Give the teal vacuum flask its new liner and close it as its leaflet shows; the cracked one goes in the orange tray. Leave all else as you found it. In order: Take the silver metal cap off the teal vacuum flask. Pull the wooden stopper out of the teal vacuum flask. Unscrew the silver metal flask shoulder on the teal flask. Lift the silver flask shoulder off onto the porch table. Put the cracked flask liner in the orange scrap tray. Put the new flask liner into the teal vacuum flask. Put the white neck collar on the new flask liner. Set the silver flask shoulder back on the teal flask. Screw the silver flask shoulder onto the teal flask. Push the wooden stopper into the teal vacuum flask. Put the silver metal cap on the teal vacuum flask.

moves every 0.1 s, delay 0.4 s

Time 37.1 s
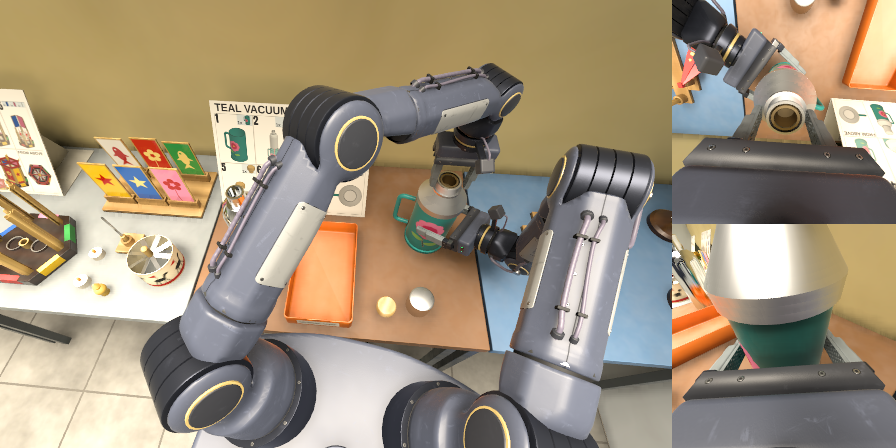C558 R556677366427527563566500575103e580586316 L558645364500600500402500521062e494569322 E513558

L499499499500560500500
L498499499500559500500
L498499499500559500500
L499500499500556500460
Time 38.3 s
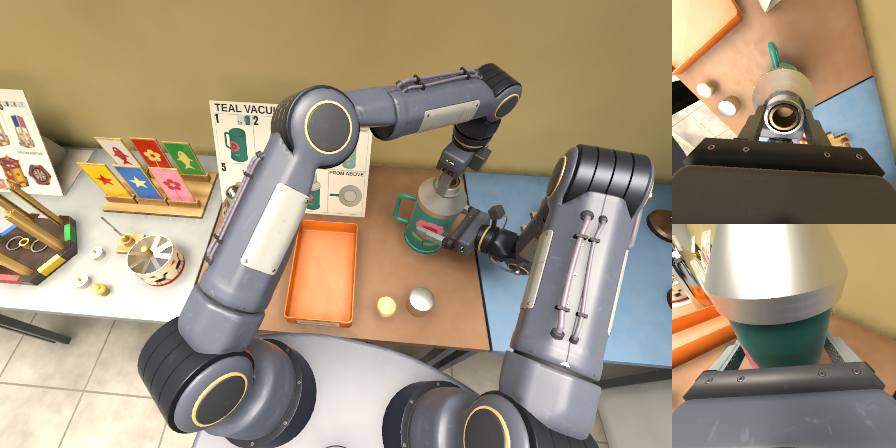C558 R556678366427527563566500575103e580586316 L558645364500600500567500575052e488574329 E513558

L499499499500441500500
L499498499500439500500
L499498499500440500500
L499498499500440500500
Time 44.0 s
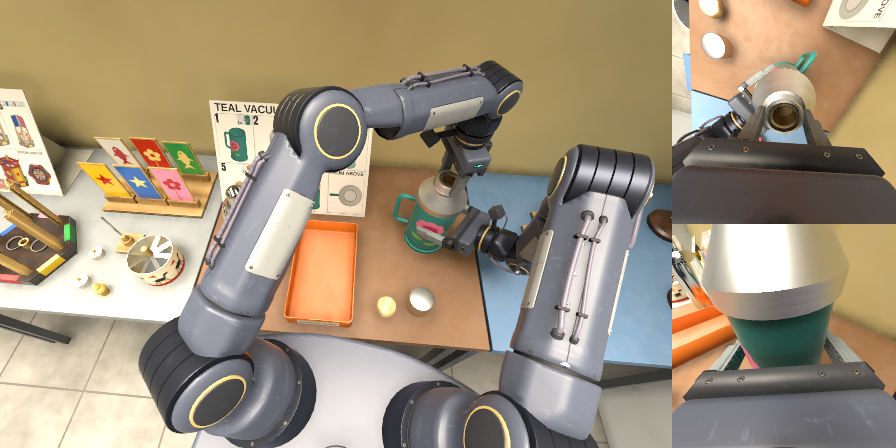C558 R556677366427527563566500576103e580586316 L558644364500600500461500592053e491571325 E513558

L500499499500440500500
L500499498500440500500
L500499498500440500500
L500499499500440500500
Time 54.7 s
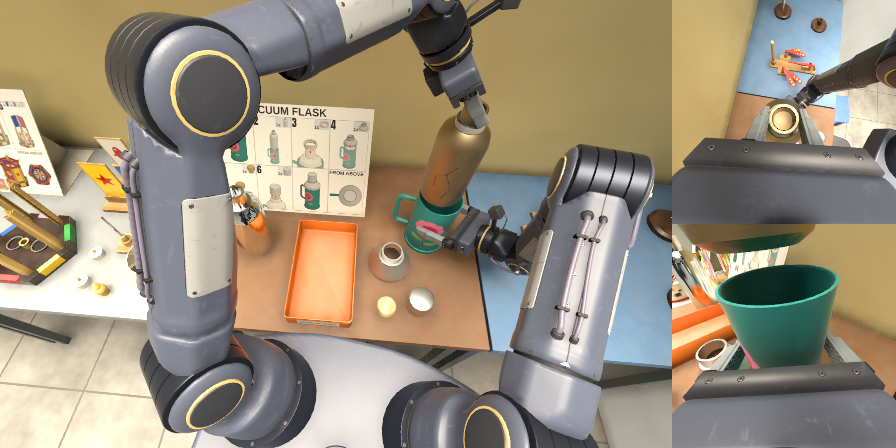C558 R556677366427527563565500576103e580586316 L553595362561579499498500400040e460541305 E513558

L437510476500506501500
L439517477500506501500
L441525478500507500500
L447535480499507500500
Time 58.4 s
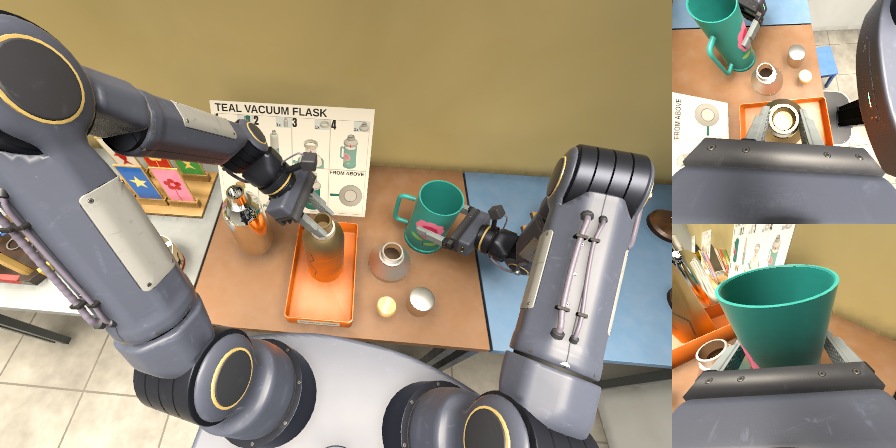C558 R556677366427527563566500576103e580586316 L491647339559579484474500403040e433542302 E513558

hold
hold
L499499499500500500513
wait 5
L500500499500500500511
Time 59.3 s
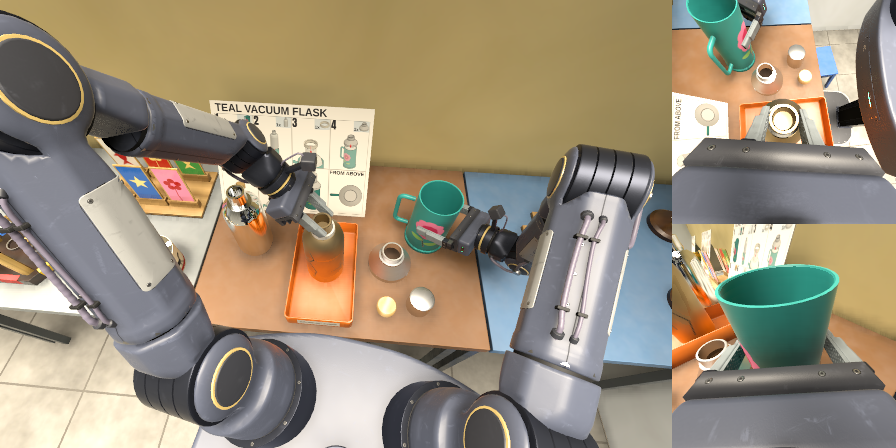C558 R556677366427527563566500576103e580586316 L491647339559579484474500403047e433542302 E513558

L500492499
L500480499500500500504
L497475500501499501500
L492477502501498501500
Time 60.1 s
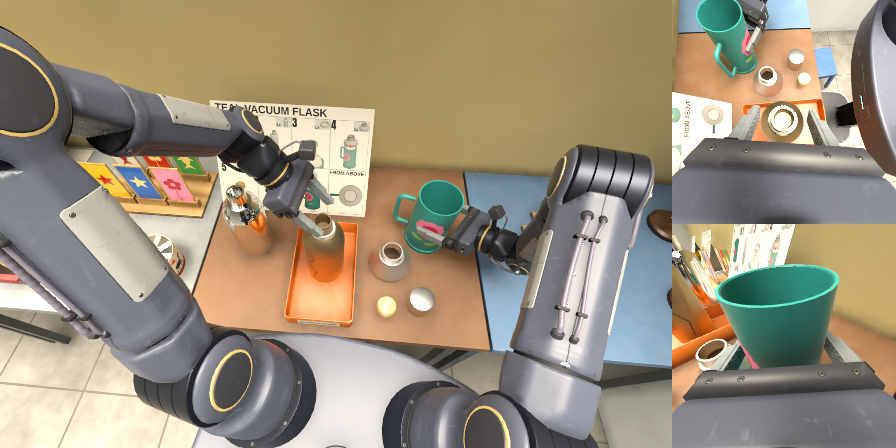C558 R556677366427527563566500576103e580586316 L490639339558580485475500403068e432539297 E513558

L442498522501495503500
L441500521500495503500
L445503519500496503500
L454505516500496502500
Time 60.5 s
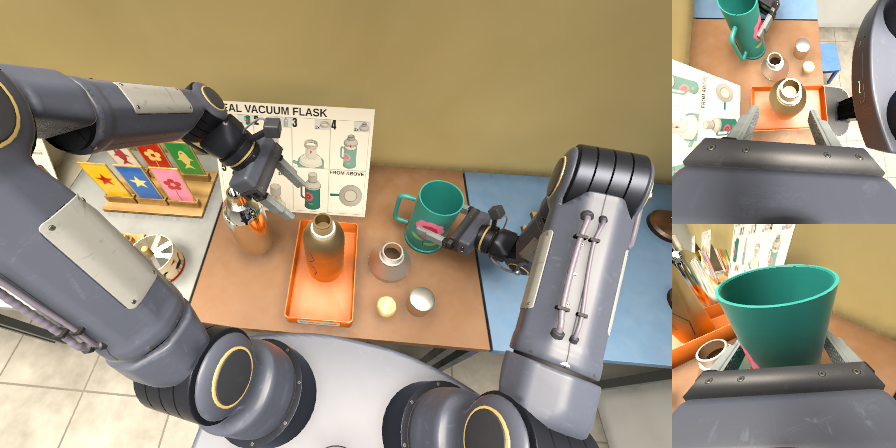C558 R556677366427527563566500576103e580586316 L470633347556582490482500402071e428538291 E513558

L469509511500497502500
L485512506
L494511502501499501500
hold
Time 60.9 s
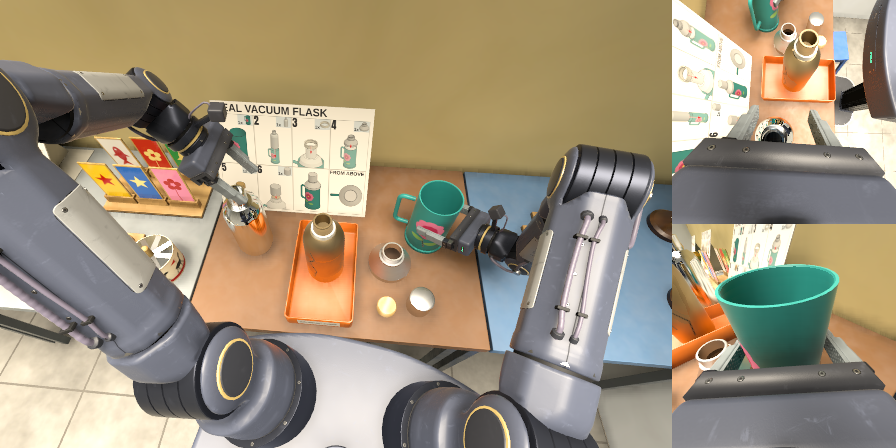C558 R556677366427527563566500576103e580586316 L447634356554584494489500401071e426541295 E513558

hold
hold
L500501499500500500497
L500509500
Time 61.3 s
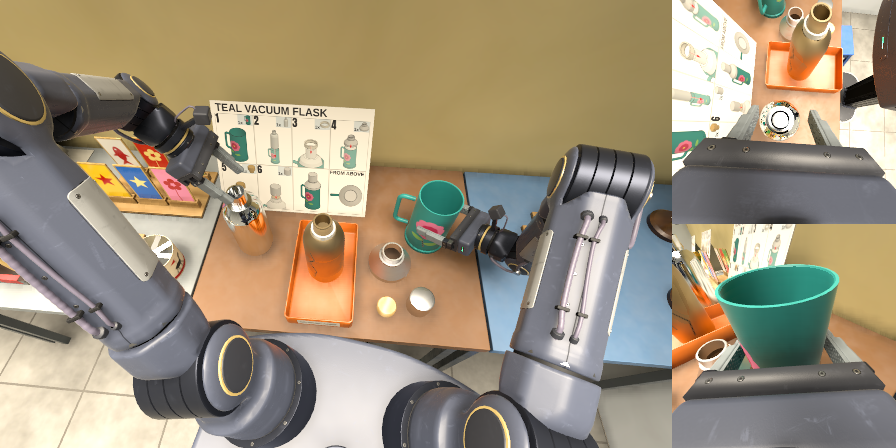C558 R556677366427527563566500576103e580586316 L443638358553585495490500400071e425542298 E513558

L501518501
L501522502
L500520501500500500497
L500516500
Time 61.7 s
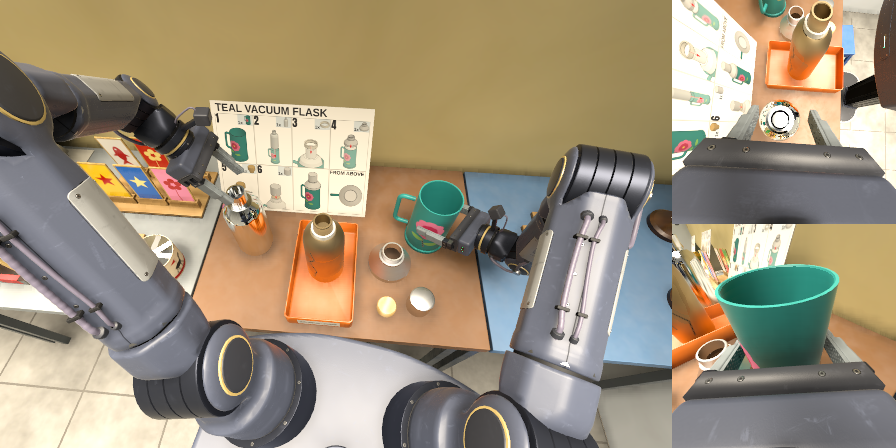C558 R556677366427527563566500576103e580586316 L443639358553585495490500400071e425542299 E513558

L500513499
hold
L500502499
hold
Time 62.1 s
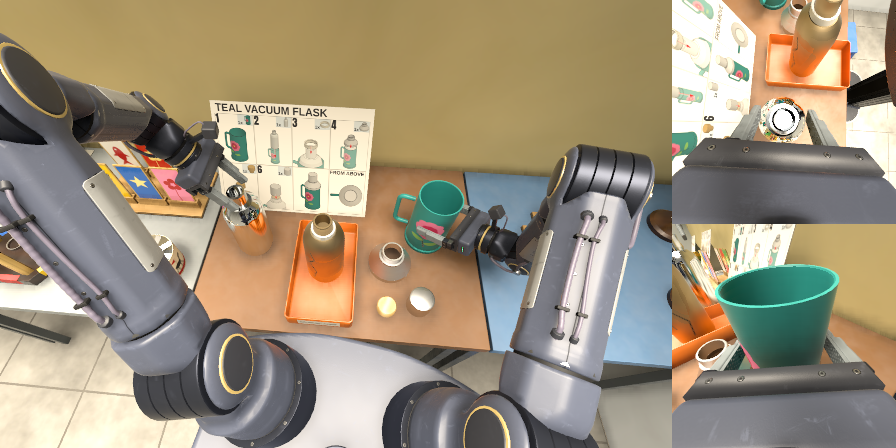C558 R556677366427527563566500576103e580586316 L443649359553584495490500400065e425546305 E513558

L500499499500500500460
L500499499500500500460
L500499499500500500460
hold
L500499499500500500460
L500499499500500500460
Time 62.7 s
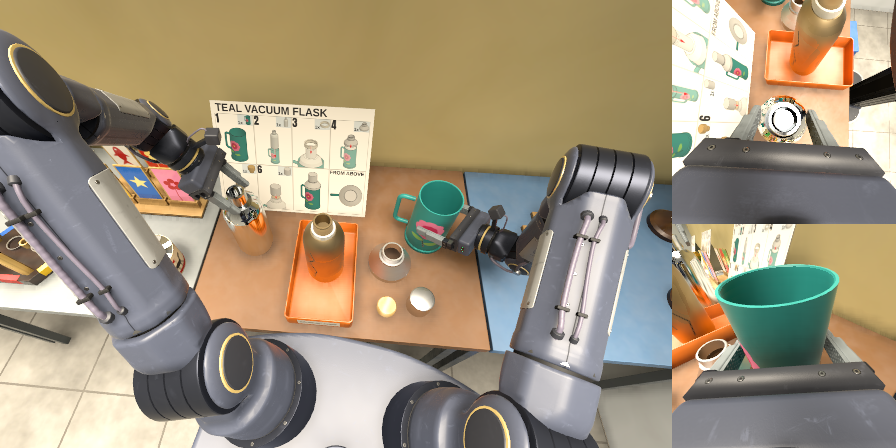C558 R556677366427527563566500576103e580586316 L443651359553584495490500400065e425547306 E513558

L500499499500500500490
L500499499500500500490
L500499499500500500490
hold
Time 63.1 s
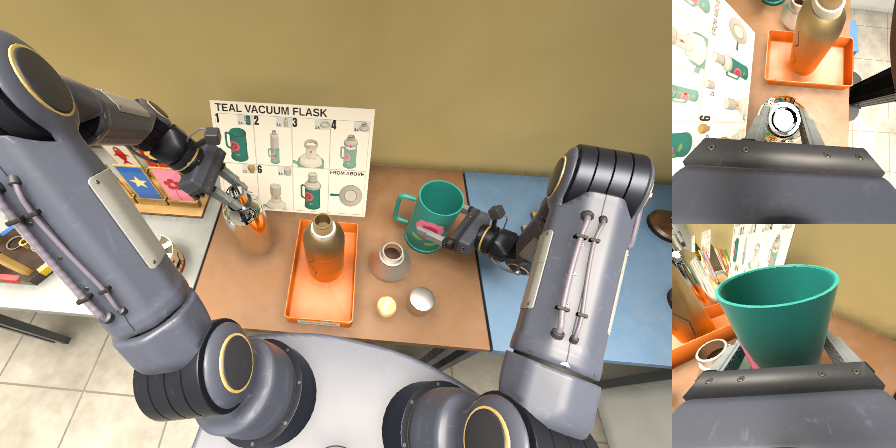C558 R556677366427527563566500576103e580586316 L443651359553584495490500400040e425547306 E513558

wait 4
L500485499
L501468499
L503450499501499500500
L507440499
L514436500501499500500
L521435501
L529439501500499499500
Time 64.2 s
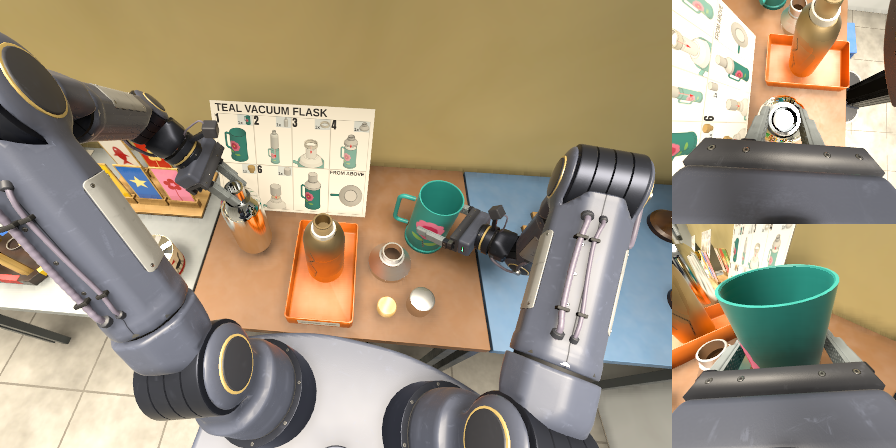C558 R556677366427527563566500576103e580586316 L444644359553585494490499400040e425545303 E513558

L537442501500498499500
L545449501
L551456501501499499500
L556463502501498499500
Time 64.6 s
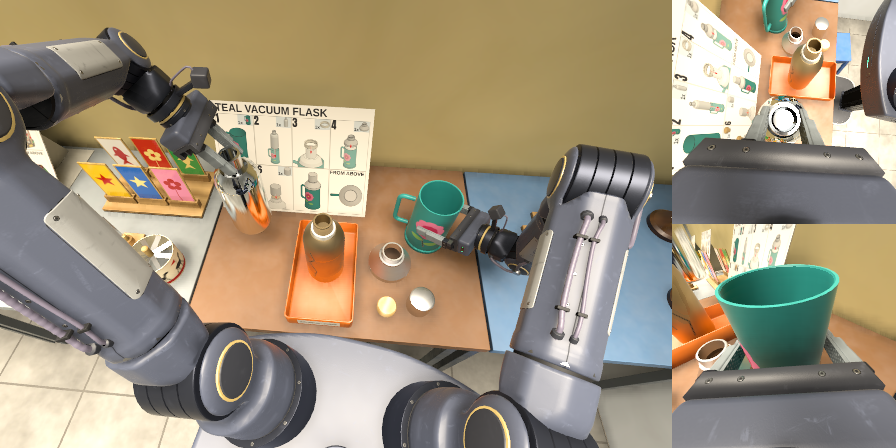C558 R556677366427527563566500576103e580586316 L449619359553585495492500400040e426539290 E513558

L560468502
L564475502
L566481502501499500500
L567486502
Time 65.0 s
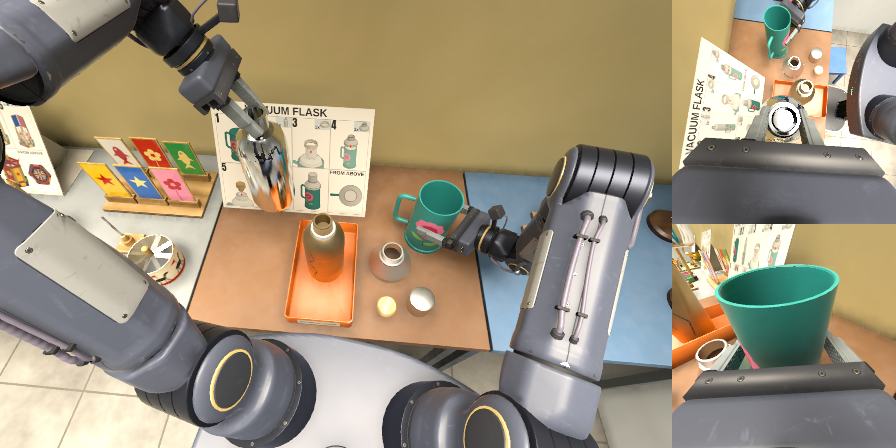C558 R556677366427527563566500576103e580586316 L470595360553585497495499400040e428536285 E513558

L566490502500498499500
L567494502
L567496502
L566500502501499500500
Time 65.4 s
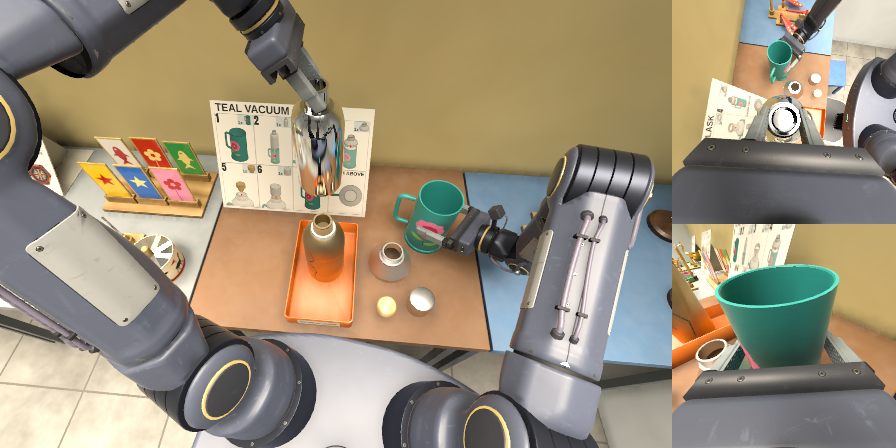C558 R556677366427527563566500576103e580586316 L494586361553585498496500400040e434536290 E513558

L566504502
L565510502500498499500
L560516503
L547524502
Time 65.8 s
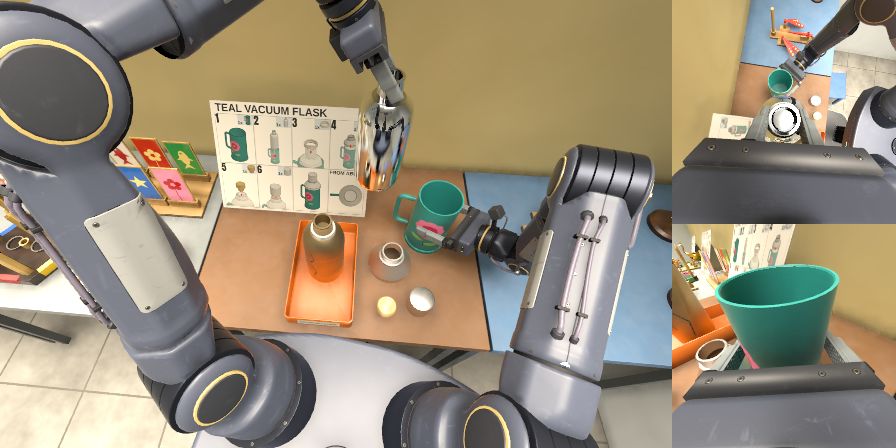C558 R556677366427527563566500576103e580586316 L523583362553585498498499400040e447538299 E513558

L533529501501499500500
L516529500
L503524500
L497514500
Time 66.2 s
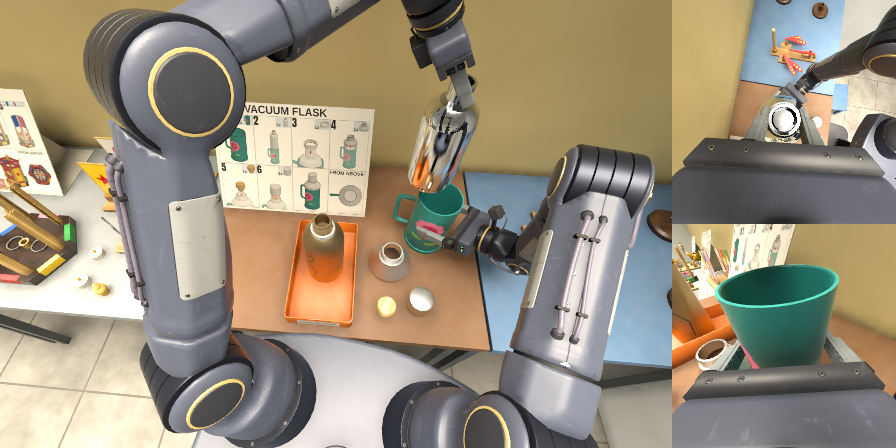C558 R556677366427527563566500576103e580586316 L554589364553585499500500400040e469545308 E513558

L497503500
hold
hold
hold
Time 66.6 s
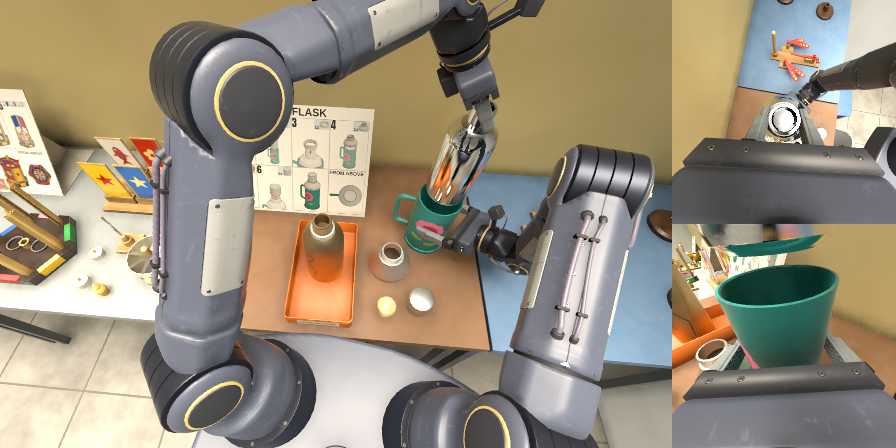C558 R556677366427527563566500576103e580586316 L561600364553585501501500400040e472546310 E513558

hold
L497498499
hold
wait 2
L499505499
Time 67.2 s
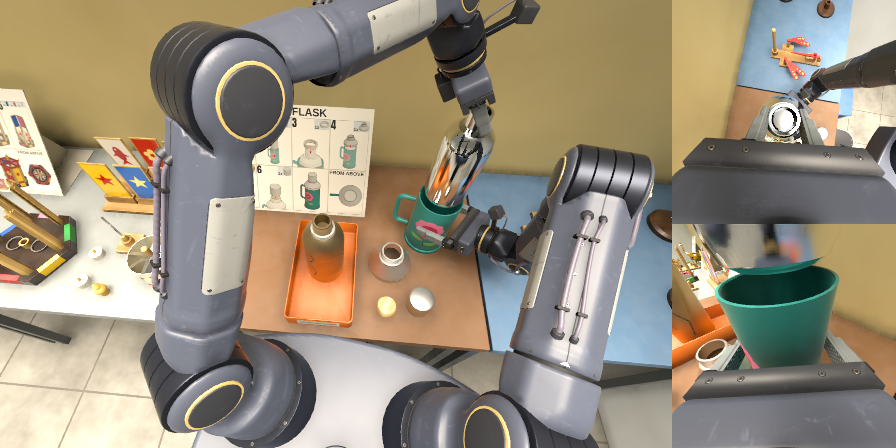C558 R556677366427527563565500576103e580586316 L560601364553585500501500400040e472547310 E513558

L499511499
L498514499
L499514499
L499521498
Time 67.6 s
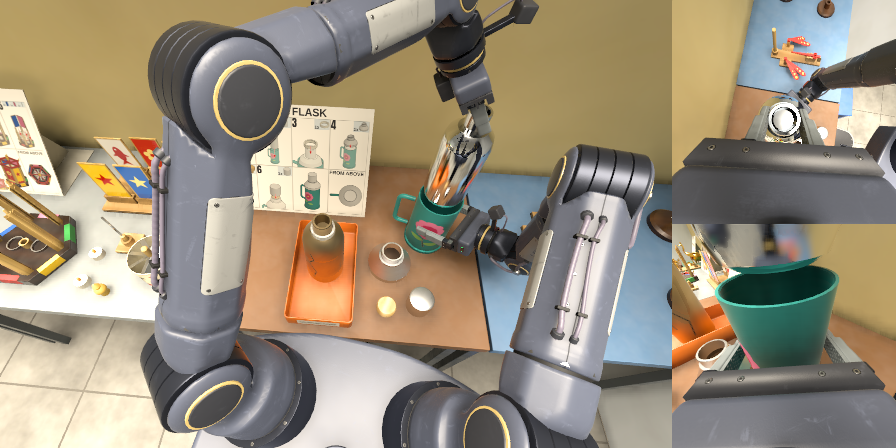C558 R556677366427527563565500576103e580586316 L560601364553585501501500400040e471546310 E513558

L499528499
L498537499
L498543499
L498545499
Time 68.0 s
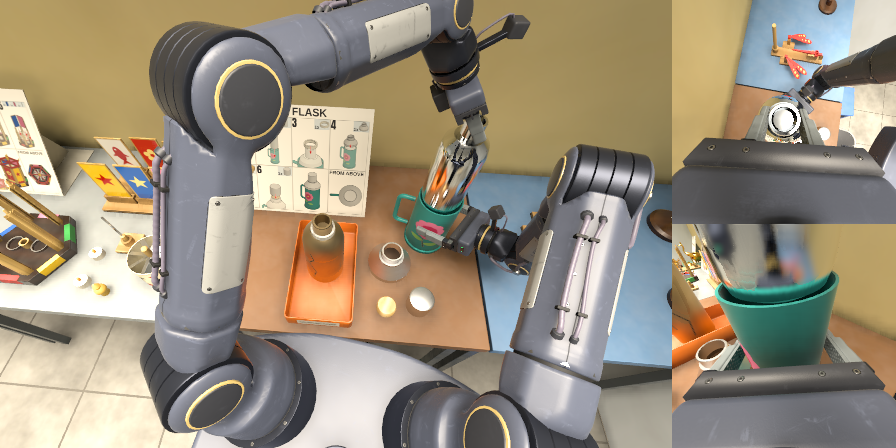C558 R556677366427527563565500576103e580586316 L560608364553585501501500400040e472547311 E513558

L499544498
L499541499
L499536499
L498527499
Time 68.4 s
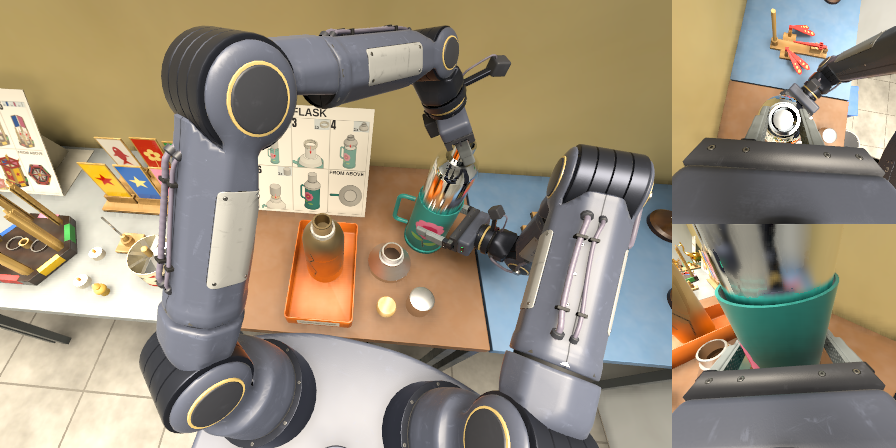C558 R556677366427527563565500576103e580586316 L560623364553585501501500400040e472549314 E513558

L498515499
L498510498
L499508499
L499504499
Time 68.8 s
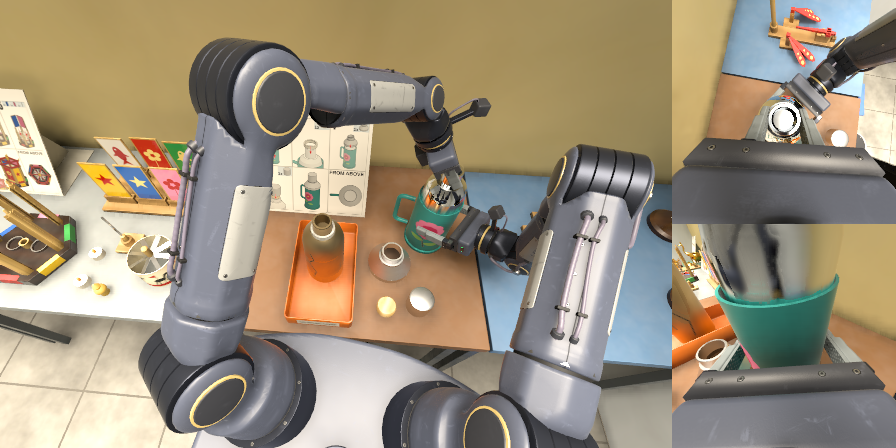C558 R556677366427527563565500576103e580586316 L560641364553585501501500400040e475555319 E513558

hold
hold
L499500499500500500513
hold
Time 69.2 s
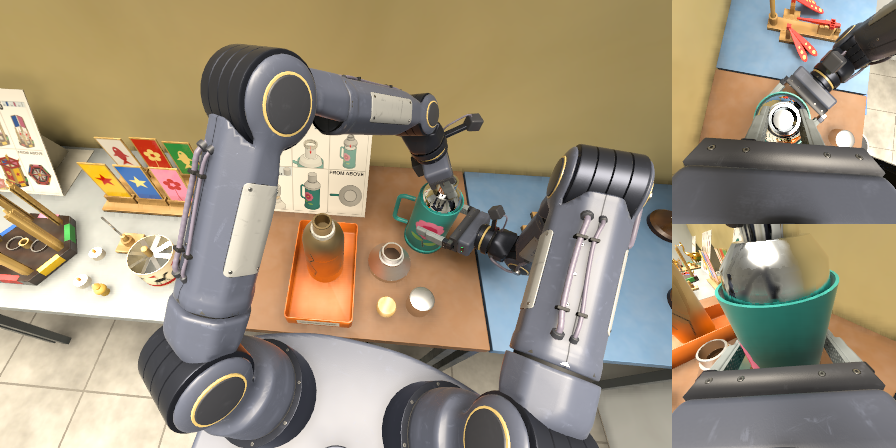C558 R556677366427527563565500576103e580586316 L560647364553585500501500400040e476557321 E513558

hold
hold
hold
hold
L499492499500500500509
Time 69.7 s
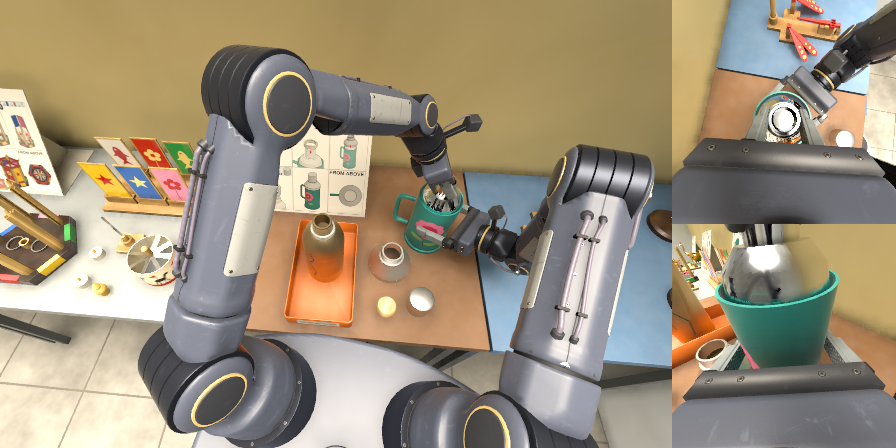C558 R556677366427527563565500576103e580586316 L560648364553585500501500400043e476557322 E513558

L499478499
L499468499500500500511
L497468499500501500500
L488474495500502500507
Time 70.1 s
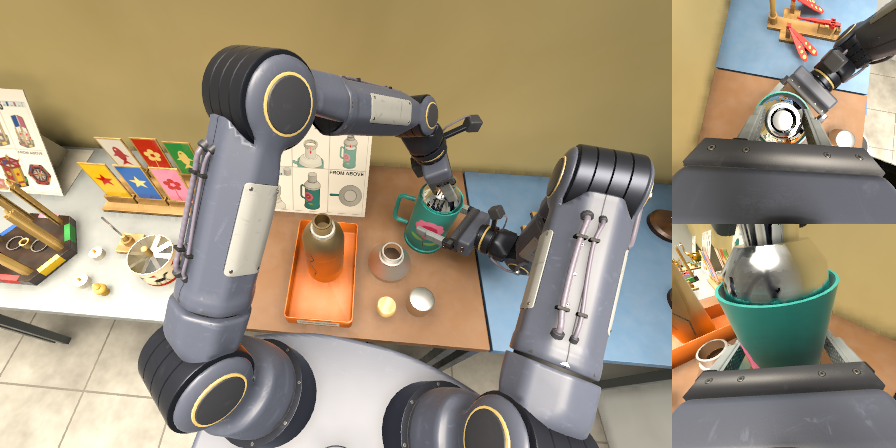C558 R556677366427527563565500576103e580586316 L560648364553585500501500400053e476557322 E513558

L474480490500504500500
L458485485500505500500
L447492481500506500500
L441496478500506500500
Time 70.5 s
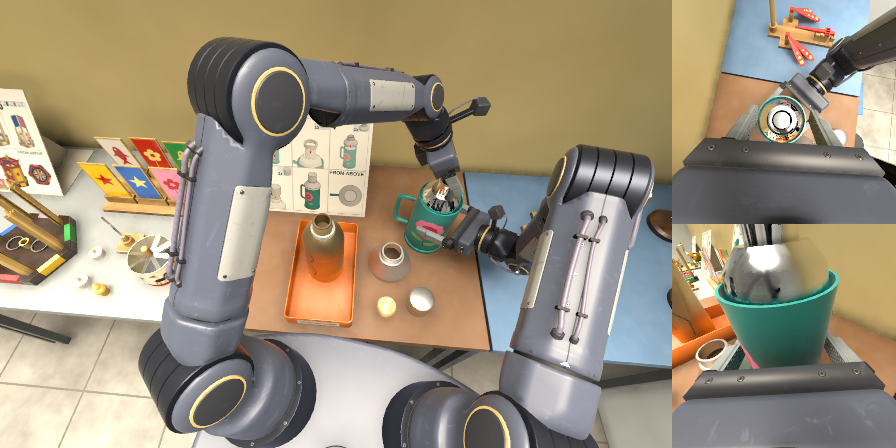C558 R556677366427527563565500576103e580586316 L559636364553585500500500400080e473552317 E513558

L438498477500506501500
L438500477499506501500e456490481
L437500476499506501500
L437501477500506501500
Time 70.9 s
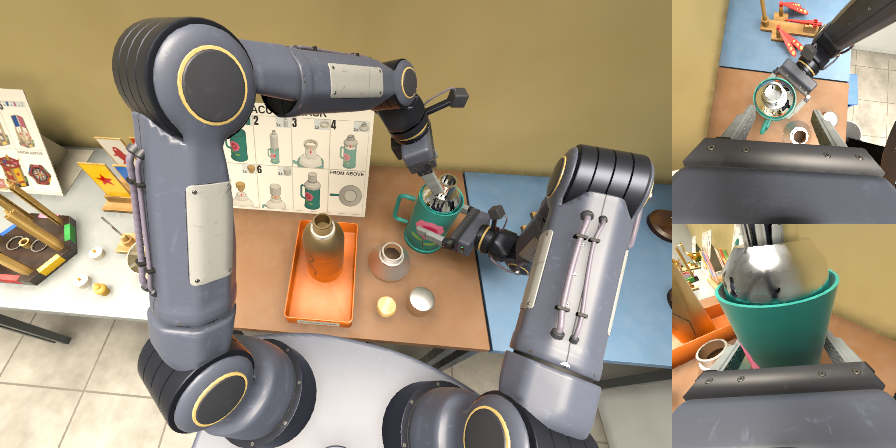C558 R556677366427527563565500576103e580586316 L544631358553585497493500400080e461546313 E513558

L440502477500506501500
L444506479500506501500
L454511482499506501500
L469516488499504501500
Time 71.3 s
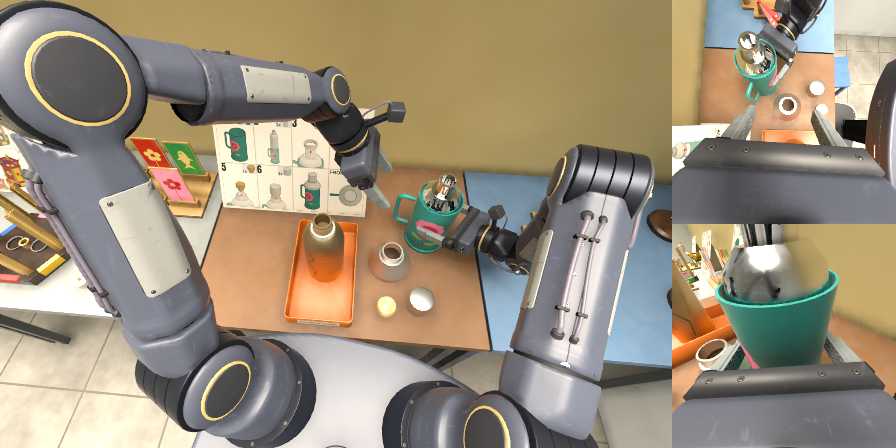C558 R556677366427527563565500576103e580586316 L518630349552585492485500401080e441540303 E513558

L485518494500503500500
L495514498
L498507498
L499502499500500501500
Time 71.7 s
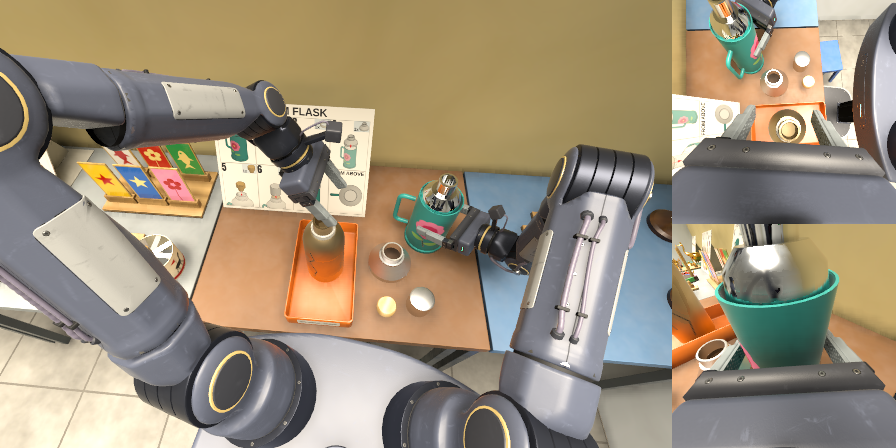C558 R556677366427527563565500576103e580586316 L493634340551585488476500403080e430538293 E513558

hold
hold
L500508499
L500517498500500500496
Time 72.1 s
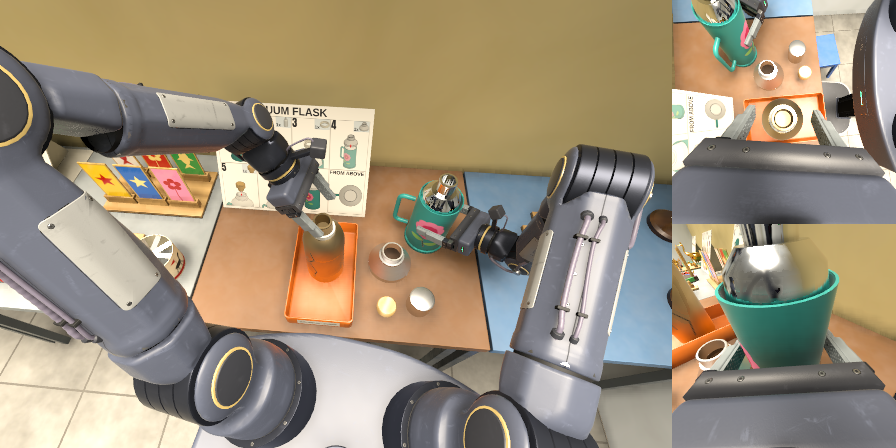C558 R556677366427527563565500576103e580586316 L491639339551585487474500403080e430539294 E513558

L500521498
L500520498
L500516498
L499512499
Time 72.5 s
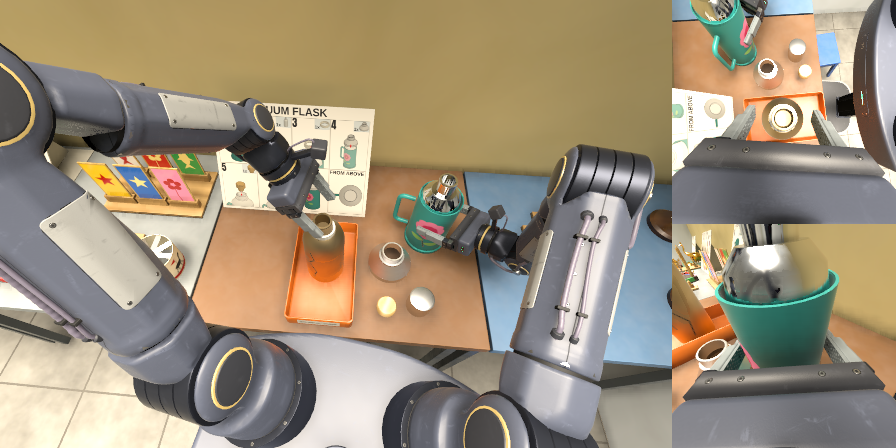C558 R556677366427527563565500576103e580586316 L491640339550586487474500403080e430539295 E513558

L499507499
hold
hold
L500499499500500500460
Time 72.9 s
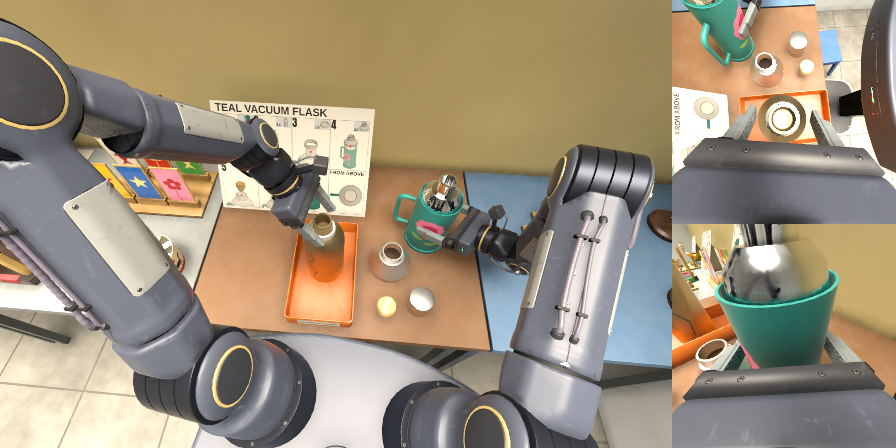C558 R556677366427527563565500576103e580586316 L491649339550586486474500403076e431542302 E513558

L500499499500500500460
L500499499500500500460
L500499499500500500460
L500499499500500500490
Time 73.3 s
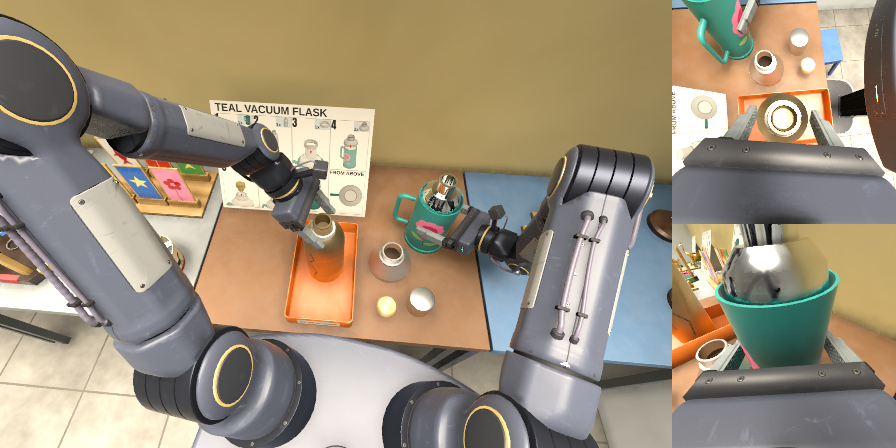C558 R556677366427527563565500576103e580586316 L491651339550586487474500403076e432542303 E513558

L499499499500500500490
L499500499500500500490
hold
hold
L500499499
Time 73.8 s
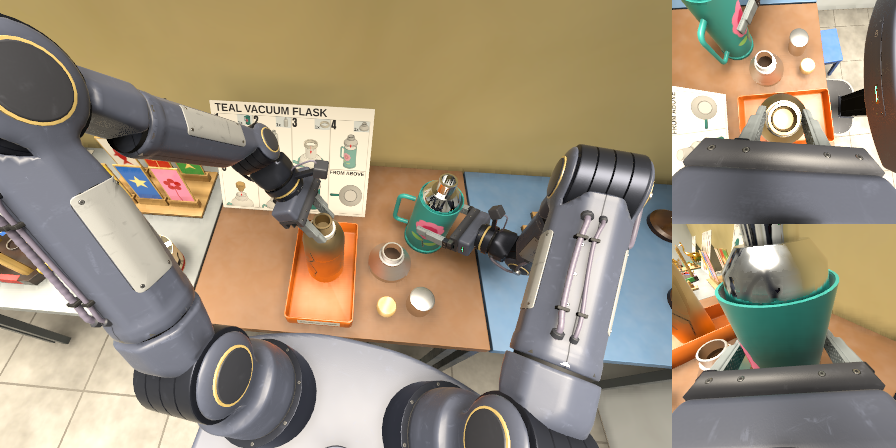C558 R556677366427527563565500576103e580586316 L491650339550586486474500403051e432542303 E513558

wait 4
L500500499
L501500499
hold
hold
hold
L500489499
L500477499
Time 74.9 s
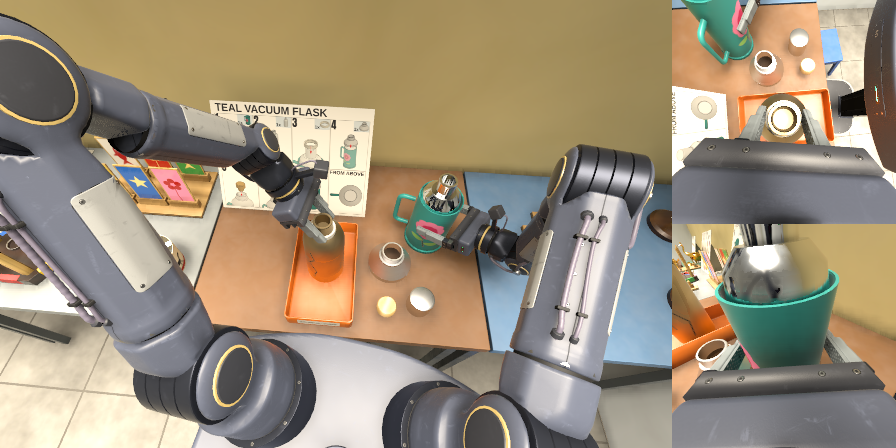C558 R556677366427527563565500576103e580586316 L491650339550586486474500403051e432542303 E513558

L500472499
L501473500
L510476503500498500500
L522478507500496500500
L539482514500495500500
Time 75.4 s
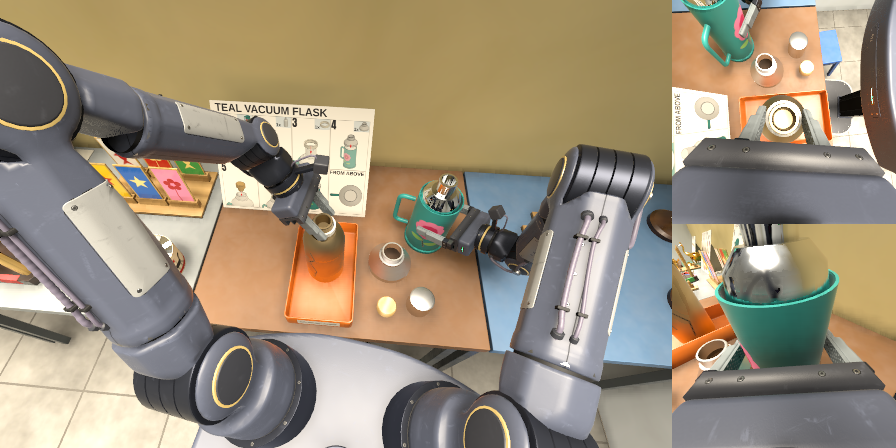C558 R556677366427527563565500576103e580586316 L491646339550586486474500403051e431541299 E513558

L553487519500494499500
L561492521500493499500
L563494522501493500500
L565496523501493500500
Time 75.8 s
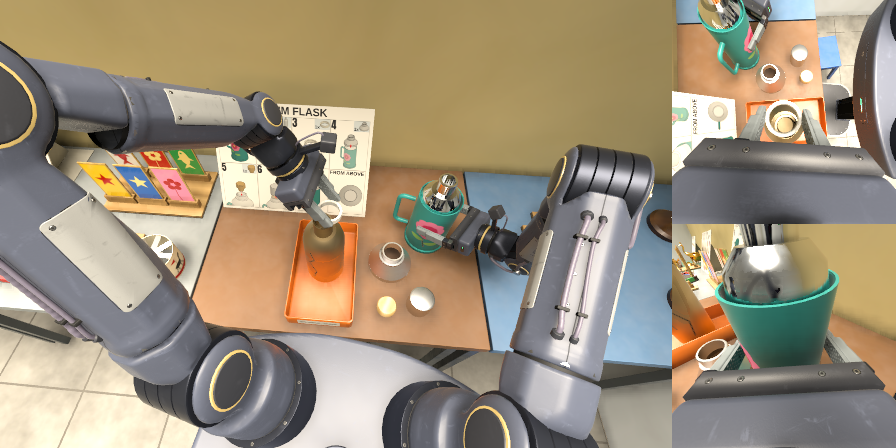C558 R556677366427527563566500576103e580586316 L496635340550586488477500403051e432539295 E513558

L564498523501493499500
L564500523501493499500
L563502523501493499500
L554504519501494499500
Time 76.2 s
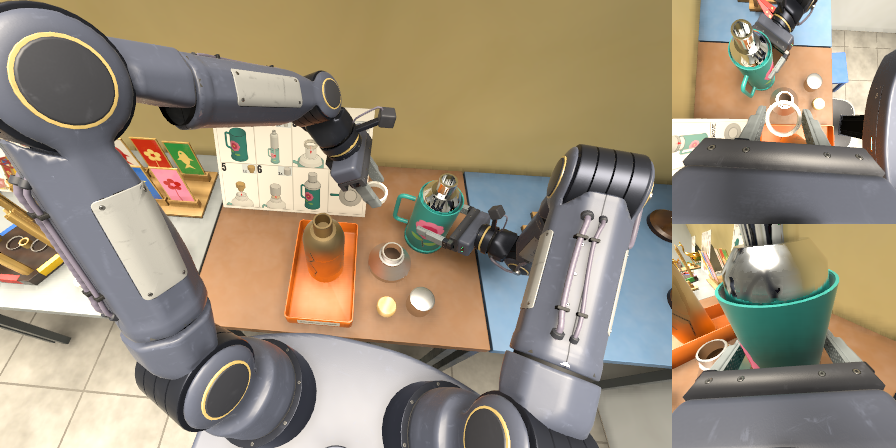C558 R556677366427527563566500576103e580586316 L520631349551586492486499401051e444541305 E513558

L542507515501495499500
L524511509
L510515504500498500500
L501511501
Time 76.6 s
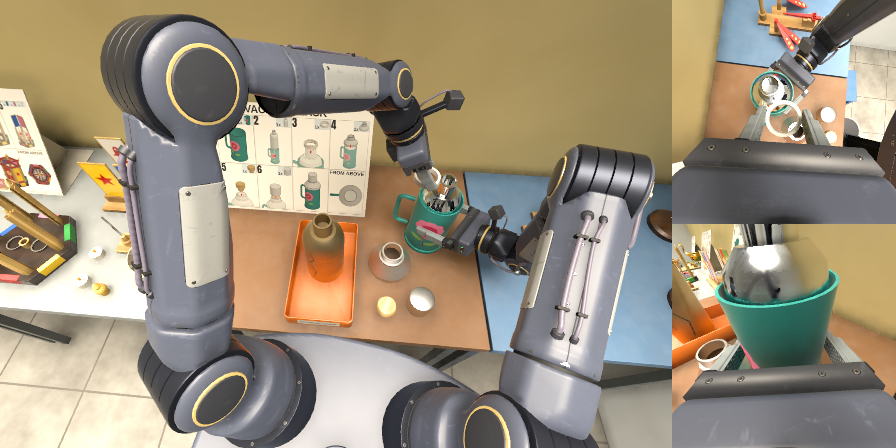C558 R556677366427527563566500576103e580586316 L551632360551586498497500400051e469549315 E513558

hold
hold
hold
hold
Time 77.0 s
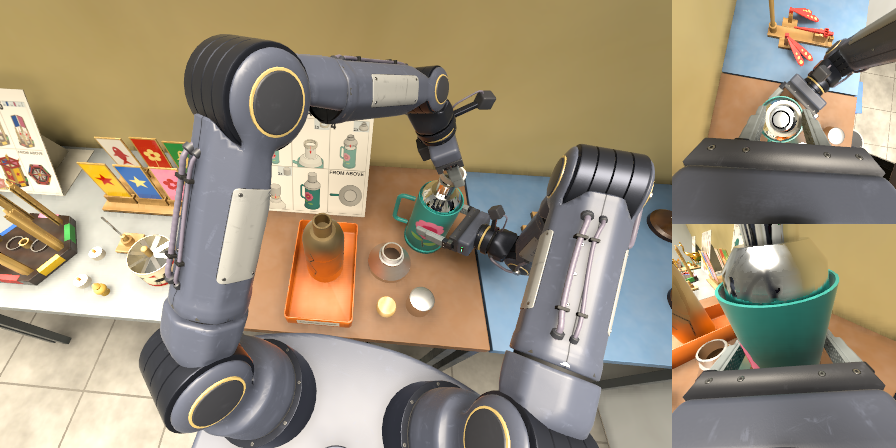C558 R556677366427527563566500576103e580586316 L560636363552586500501500400051e475553317 E513558

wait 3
L498502500
L497505501
L497508500
L498511499
L499515499e500508509
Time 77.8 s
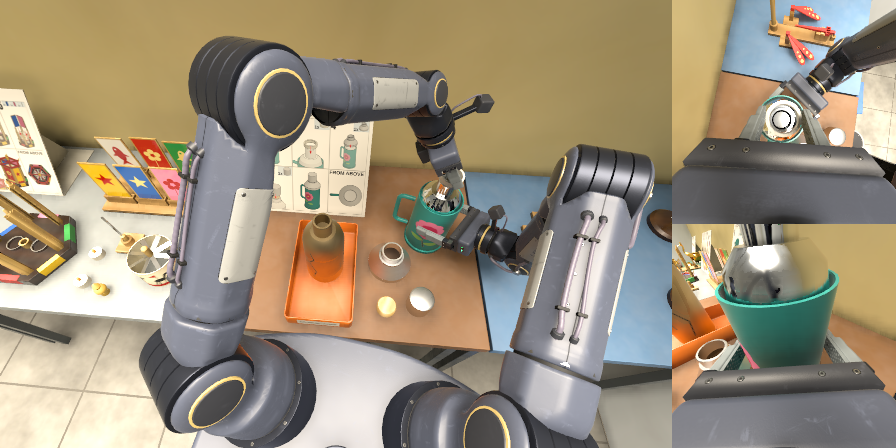C558 R556677366427527563565500576103e580586316 L560637364552586500501500400051e475553317 E513558

L499518500
L499517500
L499513499
L499507498
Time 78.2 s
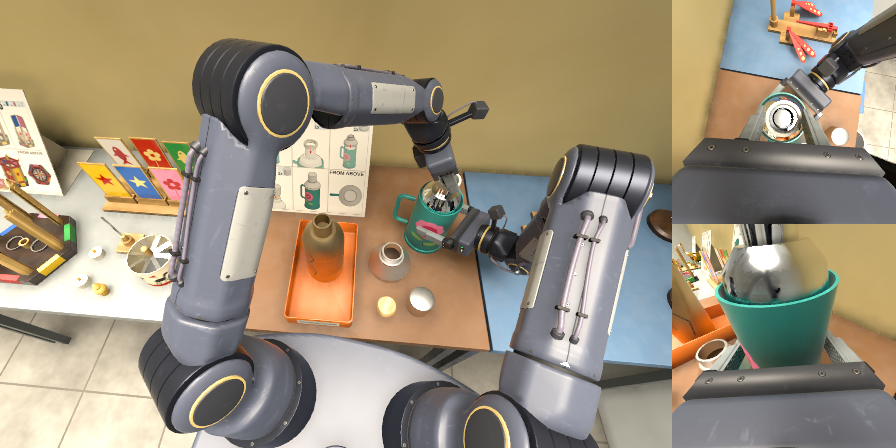C558 R556677366427527563565500576103e580586316 L559642364552586500501500400051e476554318 E513558

hold
L499500499
hold
L499500499500500500513
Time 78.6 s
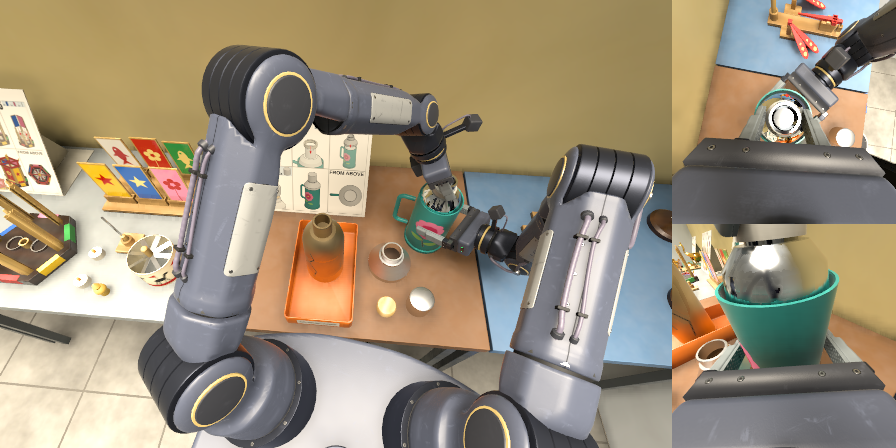C558 R556677366427527563565500576103e580586316 L559648364552586500501500400051e476557322 E513558

hold
hold
hold
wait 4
L500496499500500500509
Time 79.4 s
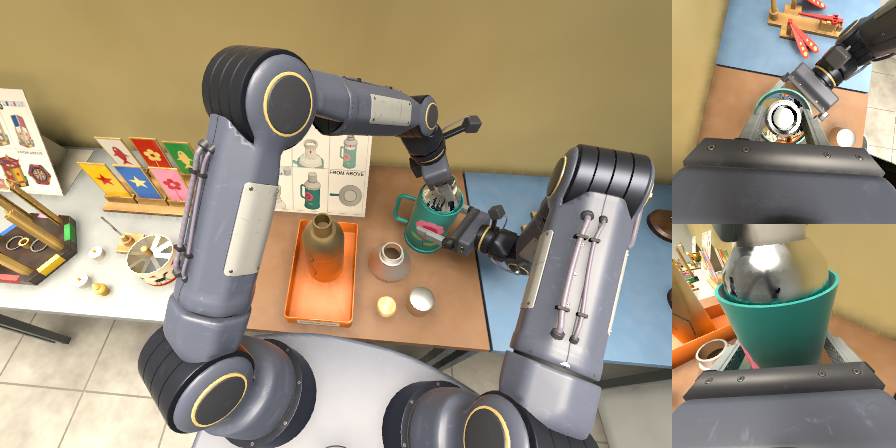C558 R556677366427527563565500576103e580586316 L559648364552586501501500400051e476557322 E513558

L500483499
L499471499501501500508
L497469498503505501500
L493475495506511502500
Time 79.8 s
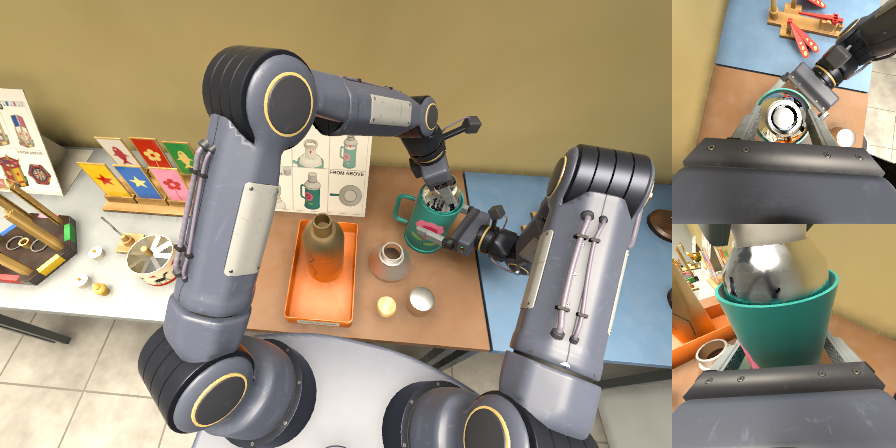C558 R556677366427527563565500576103e580586316 L559649364552586500501500400064e476558322 E513558

L482484486512523505500
L471494476518534509500
L465504471521543511500
L464513471521548511503
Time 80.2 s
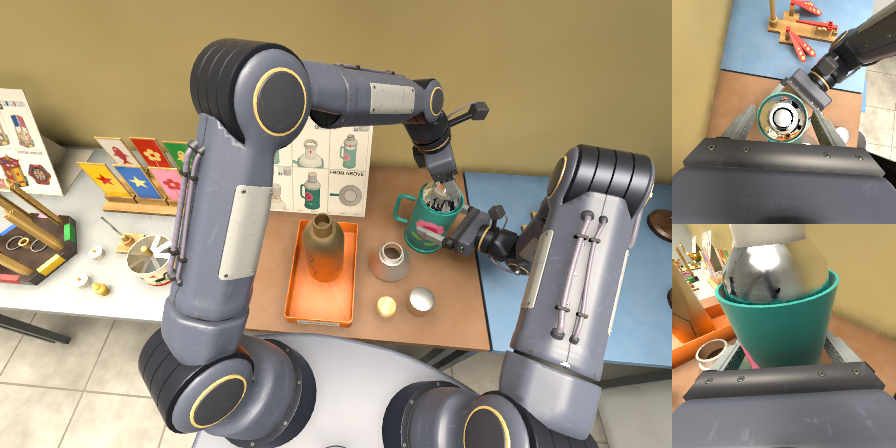C558 R556677366427527563565500576103e580586316 L559639364551586500498501400081e475554318 E513558

L467522474519551512500
L473528479517552512500
L478535482515553512500
L481540486513553512500e507514517
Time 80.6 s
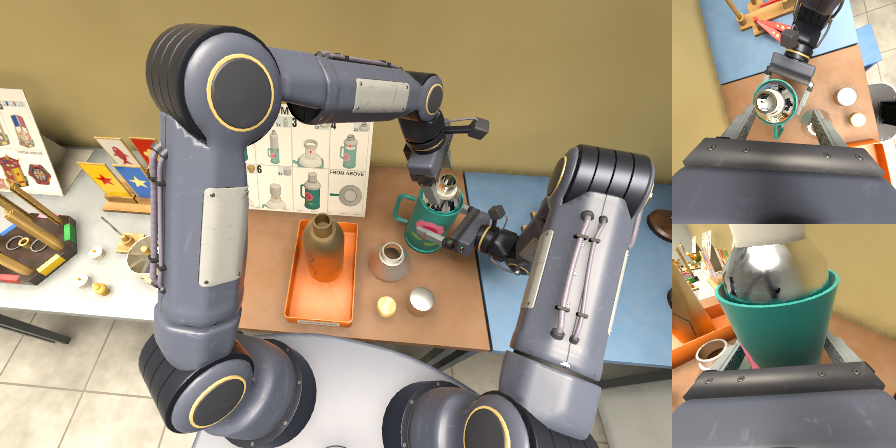C558 R556677366427527563565500576103e580586316 L547637354539592500445524420081e466547313 E513558

L485545488511554512500e512520522
L488546492508552511500
L491548494506552511500
L493546496504547510500
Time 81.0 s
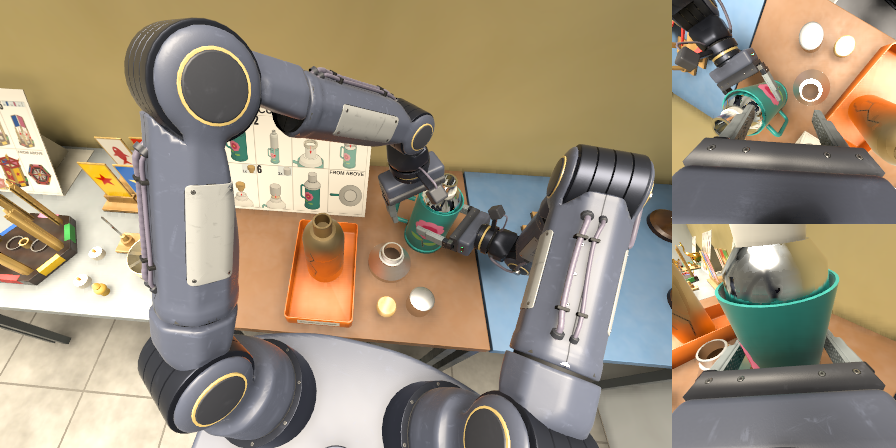C558 R556677366427527563565500576103e580586316 L537648347525597500406524478084e465548315 E513558

L496538498502534507500
L498526499501520504500
L498513499500509502500
hold
